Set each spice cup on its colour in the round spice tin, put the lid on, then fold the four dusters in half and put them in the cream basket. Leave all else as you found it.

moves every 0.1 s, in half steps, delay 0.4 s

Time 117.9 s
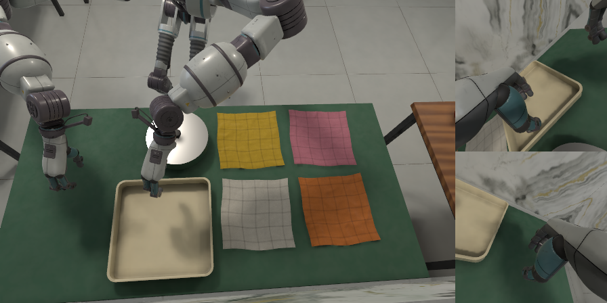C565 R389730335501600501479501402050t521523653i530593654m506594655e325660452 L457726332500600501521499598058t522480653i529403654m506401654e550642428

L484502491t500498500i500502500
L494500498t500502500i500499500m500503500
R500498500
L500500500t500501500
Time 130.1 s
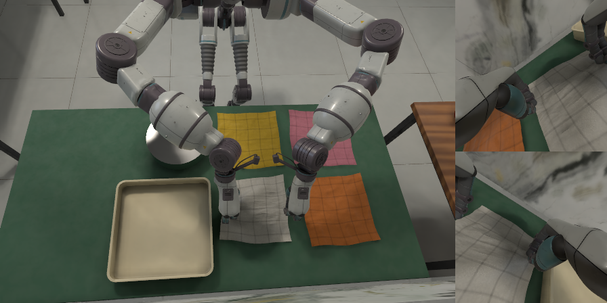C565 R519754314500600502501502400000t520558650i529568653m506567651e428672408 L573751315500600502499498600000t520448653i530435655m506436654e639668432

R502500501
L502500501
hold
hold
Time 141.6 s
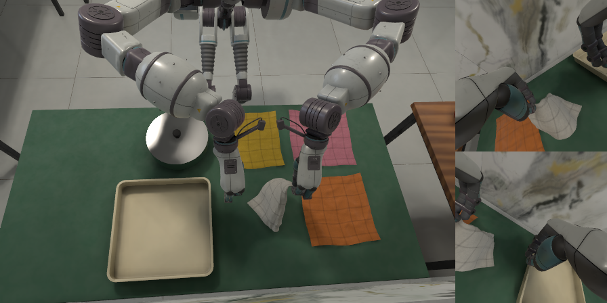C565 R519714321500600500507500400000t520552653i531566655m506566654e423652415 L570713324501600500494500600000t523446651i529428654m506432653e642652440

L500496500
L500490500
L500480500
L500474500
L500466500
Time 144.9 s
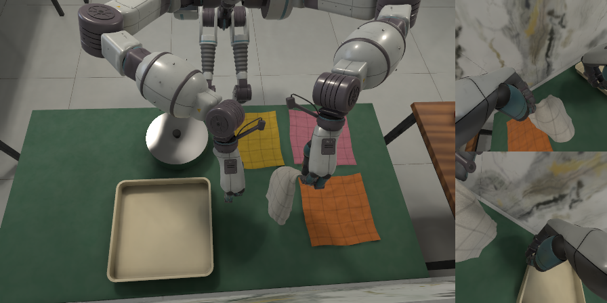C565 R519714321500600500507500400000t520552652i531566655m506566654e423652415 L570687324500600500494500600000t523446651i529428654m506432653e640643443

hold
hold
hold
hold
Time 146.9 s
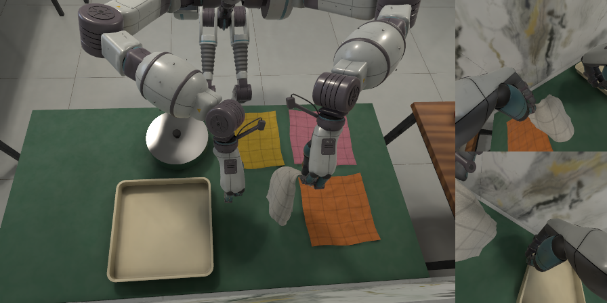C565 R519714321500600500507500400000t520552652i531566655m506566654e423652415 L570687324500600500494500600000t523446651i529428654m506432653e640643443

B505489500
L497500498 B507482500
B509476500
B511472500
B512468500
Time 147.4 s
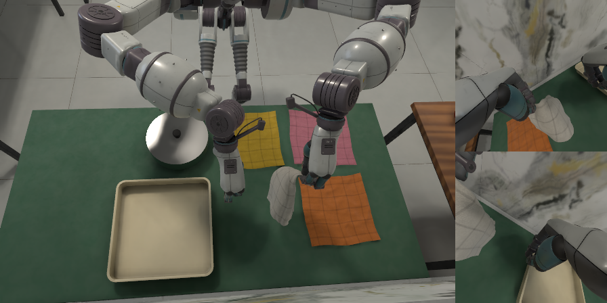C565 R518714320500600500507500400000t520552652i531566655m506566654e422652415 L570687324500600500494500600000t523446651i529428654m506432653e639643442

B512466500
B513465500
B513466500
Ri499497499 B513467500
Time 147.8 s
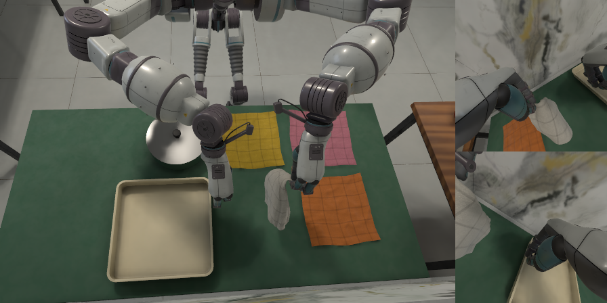C565 R509714316500600500507500400000t520552652i531566655m506566654e413652410 L560687320500600500494500600000t523446651i529428654m506432653e630643438

B512470500
B510473500
B508478500
B506484500
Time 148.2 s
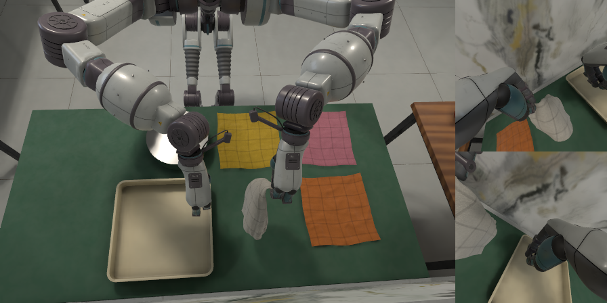C565 R494714309500600500507500400000t520552652i531566655m506566654e398652404 L546687313500600500494500600000t523446651i529428654m506432653e615643431

B504490500
hold
Ri500498499
hold
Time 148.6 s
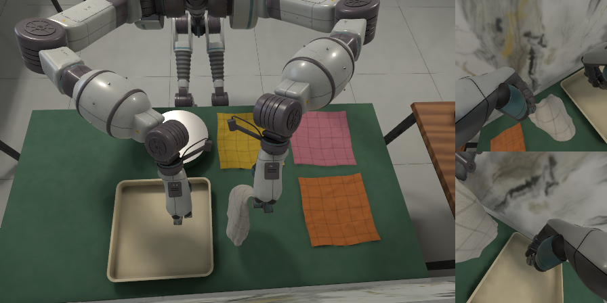C565 R482714304500600500507500400000t520552652i530566655m506566654e387652398 L534688307500600500494500600000t523446651i529428654m506432653e604643426

hold
hold
hold
hold
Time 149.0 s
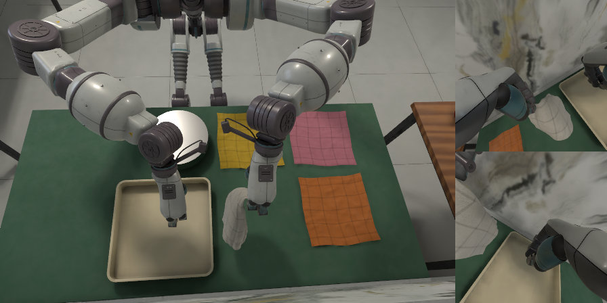C565 R480714303500600500507500400000t520552652i530566655m506566654e384652397 L532687306500600500494500600000t523446651i529428654m506432653e601642425

hold
hold
hold
R500500500
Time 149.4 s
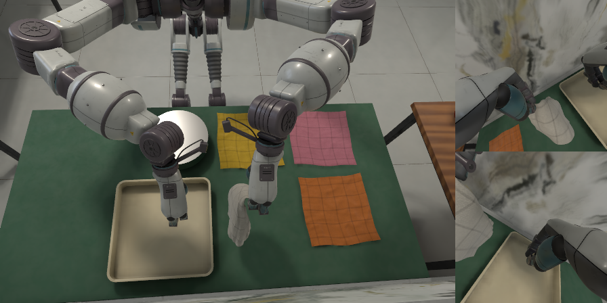C565 R480714303500600500507500400000t520552652i530566654m506566654e384652397 L532687307500600500494500600000t523446651i529428654m506432653e601643425

hold
L499500504
Ri500498500 L500502510500502500500
L499506517500506500500
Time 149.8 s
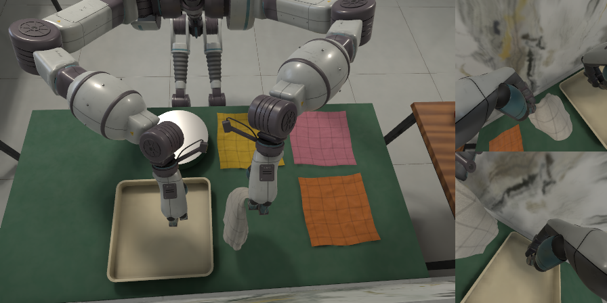C565 R480714303500600500507500400000t520552652i530566654m506566654e384652397 L532687307500600500494500600000t523446651i529428654m506432653e601643425

L498508526500510500500
L495510536500512500500
L494512544500514500500
L494514548502514501500
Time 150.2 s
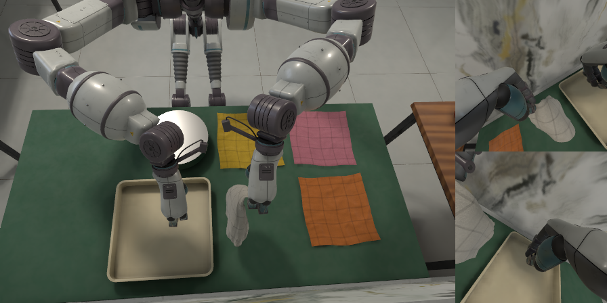C565 R480714303500600500507500400000t520552652i530566655m506566654e384652397 L532688307500600500494500600000t523446651i529428654m506432653e602642425

L494514548502514501500
L494514548500516500500e531518521
L495516546500516500500
L497518540502514501500
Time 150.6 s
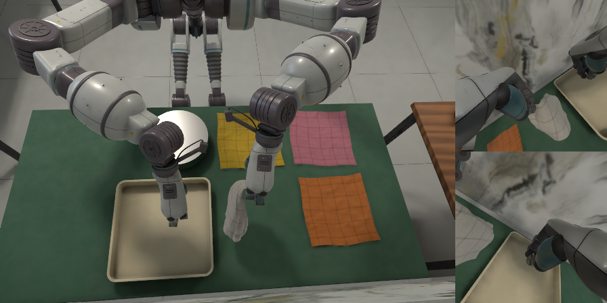C565 R480714303500600500507500400000t520552652i530566655m506566654e384652397 L531690315500600499503501600000t522446651i529428654m506432653e607643430

L499518534502510501500
L500520523503508500500
L502522514503506500500
L506524505
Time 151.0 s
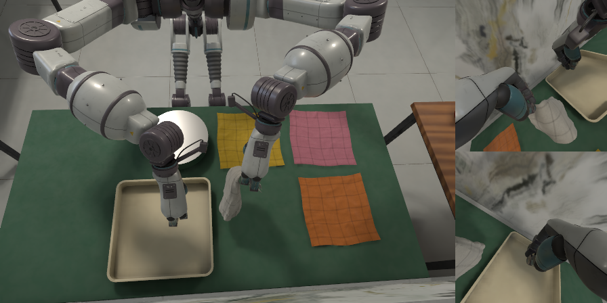C565 R480714303500600500507500400000t520552652i530566655m506566654e384652397 L529693325500600499515501599000t522446651i529428654m506432653e614647435

L508524499
L512524494
L515524494
L519524492499498502500
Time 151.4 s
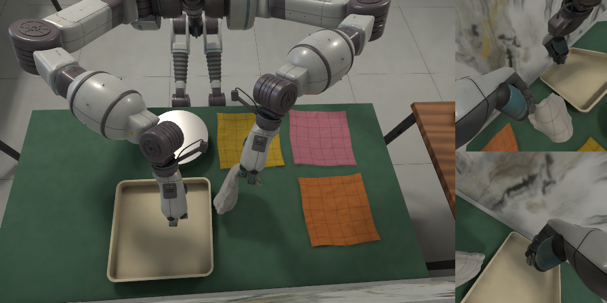C565 R480714303500600500507500400000t520552652i530566655m506566654e384652397 L530697331500600500521500598000t522446651i529429654m506432653e618648438

L521524489
L524526488500496500500
L525528487e507516500
L525526487500496500500e507522498
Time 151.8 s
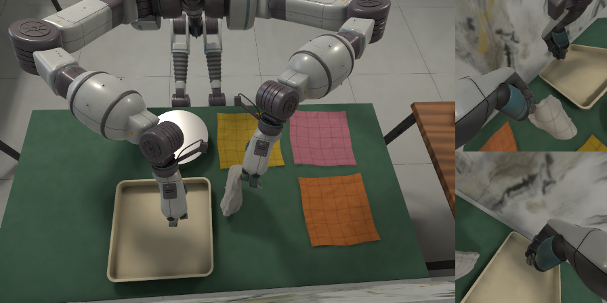C565 R480714303500600500507500400000t520552652i530566655m506566654e384652397 L532702330500600501521499598000t522446651i529429654m506432653e619651438

L527526485498496499500
L527526485498496499500
L525526487500496500500i500519493
L525524487500496500500
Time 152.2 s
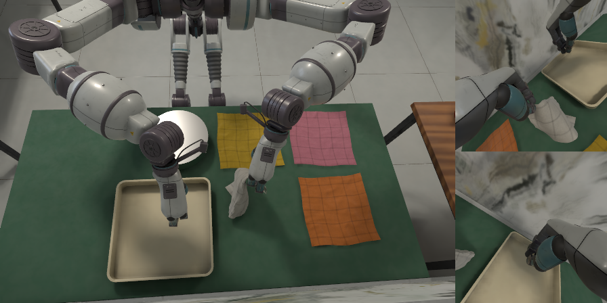C565 R480714303500600500507500400000t520552652i530566655m506566654e384652397 L537708327500600500519500598000t522446651i529429654m506432653e621654438

L525524487
L527526485500498500500m500506498
L527526485500496500500i500519492
L525526487500496500500t503478490
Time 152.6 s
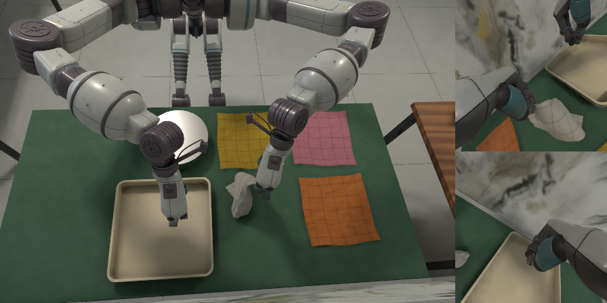C565 R480714303500600500507500400000t520552652i530566655m506566654e384652397 L543714324500600500516500599000t522446651i529429654m506432653e622657438

L524524488498496499500
L521520489
L517516491500498500500
L512512494500498500500
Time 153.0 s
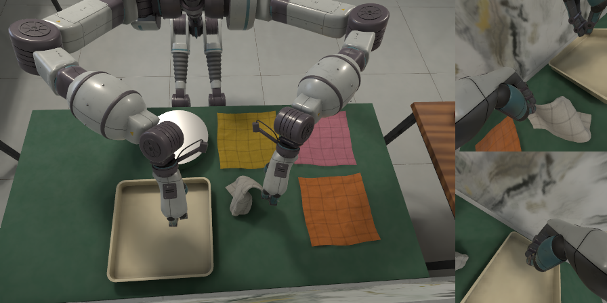C565 R480714303500600500507500400000t520552652i530566655m506566654e384652397 L548719321500600500514500599000t522447651i529430654m506432653e623659438

L507508498
hold
hold
L500500500
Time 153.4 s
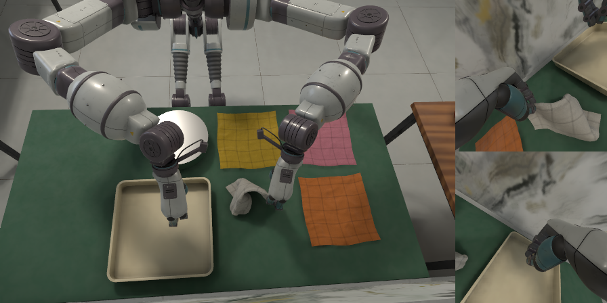C565 R480714303500600500507500400000t520552652i530566655m506566654e384652397 L553724319500600500512500599000t522447651i529430654m506433653e624661438

Ri500497499
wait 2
L507500498
L511500496
L520502493500498500500
L528504489e506514502
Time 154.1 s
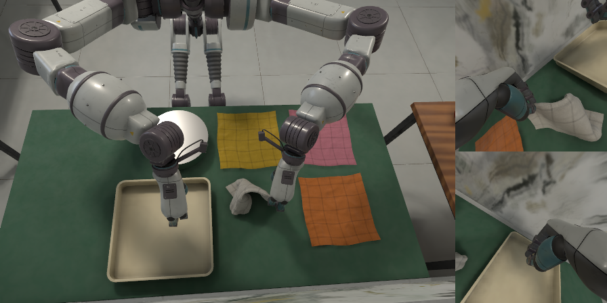C565 R480714303500600500507500400000t520552652i531566655m506566654e384652397 L554725318500600500511500599000t522447651i529430654m506433653e624662439

L532504487500496500500e506514502
L534506485
L534504485500498500500
L534504485499498502500
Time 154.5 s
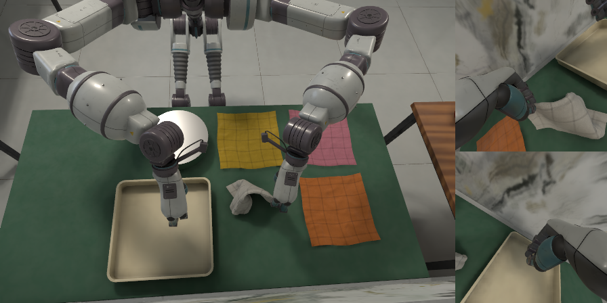C565 R480714303500600500507500400000t520552652i531566655m506566654e384652397 L557725317501600500510500599000t522447651i529430654m506433653e624662439

L534504485499496502500
L535504487500496500500
L532504487
L534504485498498499500
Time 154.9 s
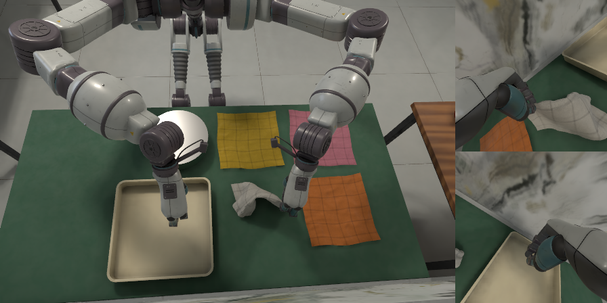C565 R480714303500600500507500400000t520552652i531566655m506566654e384652397 L564726314500600500508500600000t522447651i529430654m506433653e625664439

L535504487498496499500
Ri500498499 L535504487
L534504485500498500500
L534504485500496500500
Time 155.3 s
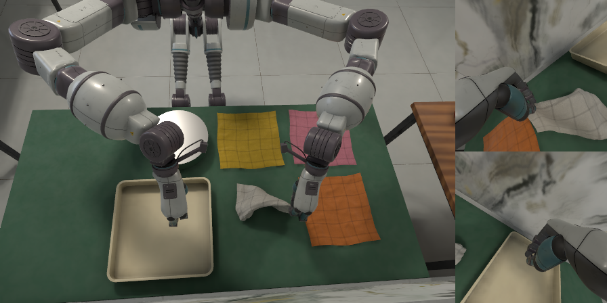C565 R480714303500600500507500400000t520552652i531566655m506566654e384652397 L572727311500600500506500600000t522447651i529430654m506433653e626665440

L532504487
L531504489
L523502493500498500500e501508498
L515500494e501510498
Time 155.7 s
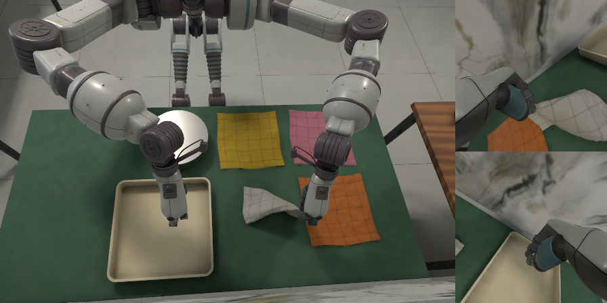C565 R480714303500600500507500400000t520552652i531566655m506566654e384652397 L579728308500600500504500600000t522447651i529430654m506433653e626666440

hold
hold
L500500500
hold
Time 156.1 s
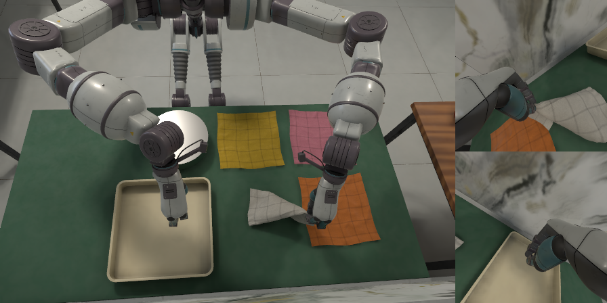C565 R480714303500600500507500400000t520552652i531566655m506566654e384652397 L585729306500600500502500600000t522447651i529430654m506433653e626667440

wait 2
R507504500 L500502500
R518508503 L500504500
R532514504t501500500i499500500m500501500 L503508500
R546518505t501497500i500502500m500502500 L506510499500498500500
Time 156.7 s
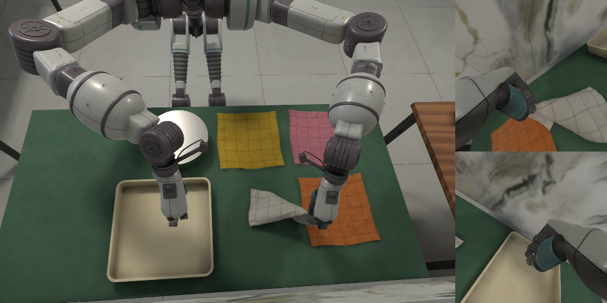C565 R480714303500600500507500400000t520552652i531566655m506566654e384653397 L585729305500600500502500600000t522447651i529430654m506433653e626668439

R561524506t501492501i500507500m500506501e548500484 L507514498
R567528508502500501500t501495501i500503500m500502501 L507516498500498500500
R570530508t500494500i500505500m500504500 L508518499500496500500
R570532508t500498500i499502500m500502500 L508518499
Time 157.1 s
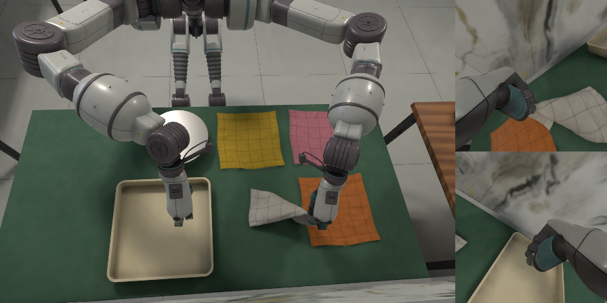C565 R485716303500600500507500400000t520551652i530566655m506566654e387653396 L586730305500600500502500600000t522447651i529430654m506433653e626668439

R570530508t500495500i499505500m500506500e557508485 L506518499500498500500
R570530511501500498500t500498500i499501500m500502500e558508486 L506516499500498500500
R570530511t500496500i500504500m500505500e558514486 L506516499500498500500
R568532509t500499500i500501500m500501500e557516488 L507520498500496500500
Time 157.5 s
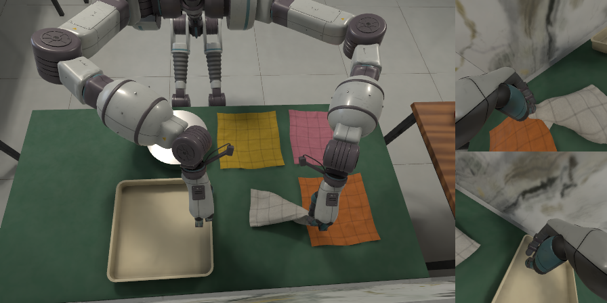C565 R500722305500600501507501400006t521545653i530571655m506570654e398655392 L587734305500600500500500600000t522447651i529430654m506433653e626669439

R564530506500500500500t500495500i500505500m500505500e556516490 L507520498
R559534505t501498500i500502500m500501500e556520490 L508520499498498499500
R555536504t501495500i500505500m500505500e553524490 L508520499498498499500
R552538504500500500500t500499500i500501500m500502500e552524492 L507522500500498500500
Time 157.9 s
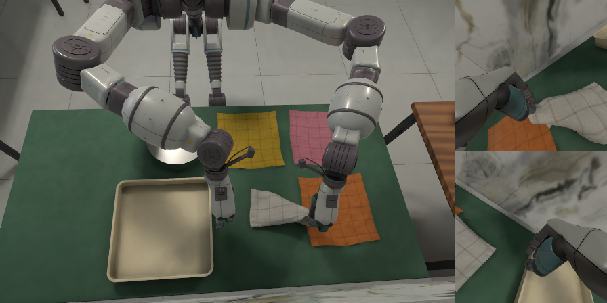C565 R515729307500600502507502400014t521541653i530575655m506575654e410657389 L589737305500600500498500600000t522447651i529430654m506433653e626671439

R552538504t500496500i500504500m500505500e549522495 L508520499500496500500
R549538505501500498500t500498500i500501500m500501500e549522495 L508522499
R545534504t500495500i500505500m500504500 L507522500500498500500
R537526501500500500500t500498500i500502500m500501500 L506514499
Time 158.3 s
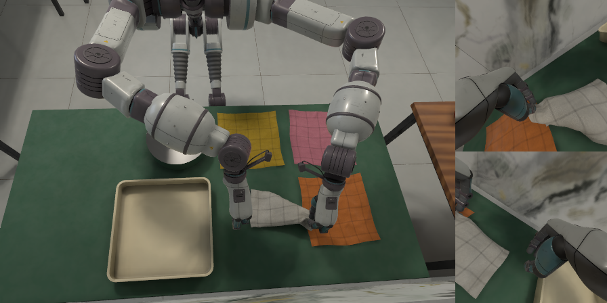C565 R528736308500600502507502400021t522537653i530579655m506579654e423662386 L590742304500600500496500600000t522447651i529430654m506433653e627672439

R526522502t500496500i500505500m500504500 L504512501
R514512501500500500500t500493500i500506500m500507500 L503508500
R509504502t500490500i500509500m500510500 L500504500500498500500
Rt500491500i500508500m500509500
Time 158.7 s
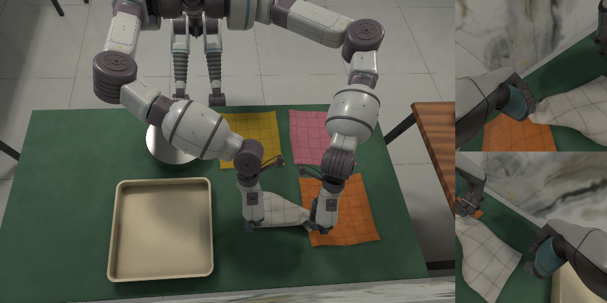C565 R538744309500600503507503400029t521534653i530582655m506582654e433666385 L592746304500600500494500600000t522447651i529430654m506433653e627674439

hold
hold
R500506497i500501500
R505512494498502499500
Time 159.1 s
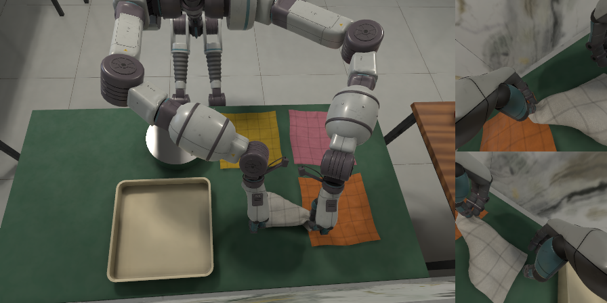C565 R541746309500600504507504400045t521526653i530590655m506591654e437669385 L592748304500600500493500600000t522447651i529430654m506433653e627674438

R510520490497504500500
R512524487497504500500
R515528487497504500500e530514500
R515530484496504499500
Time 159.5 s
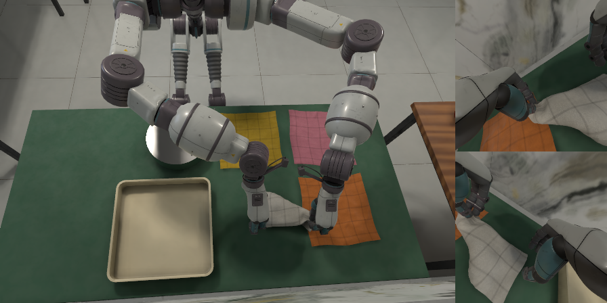C565 R541747308500600503506503400052t521522653i530594655m506594654e437669385 L592748304500600500493500600000t522447651i529430654m506433653e627674438

R514530485496504499500
R511528488497504500500
R509522492497502500500
R504518495
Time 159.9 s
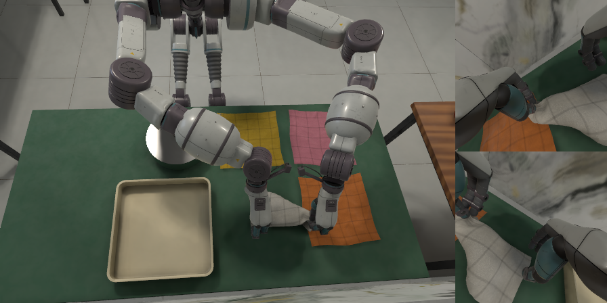C565 R544752306500600501503501400052t521522653i530594655m506594654e442673385 L592748304500600500493500600000t522447651i529430654m506433653e627674438

R501516498
R500516500e500520497
R500516500e494522498
R500514500e498524496
